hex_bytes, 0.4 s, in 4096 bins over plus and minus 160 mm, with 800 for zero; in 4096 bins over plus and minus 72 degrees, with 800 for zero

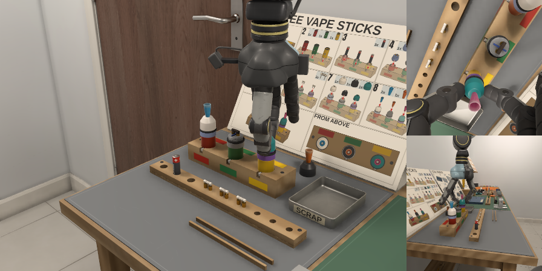R 103 345 741, 1 100 0, 33 -1 94, 26, tips 0 -26 175, 30 104 173, 0 24 178, -30 106 171. Camera 448, -1 42 91, 100 3 0

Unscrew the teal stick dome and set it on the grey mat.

7FB80A7FB7FF7FF521ED98007C28168007CC82980086E8278007ED80C
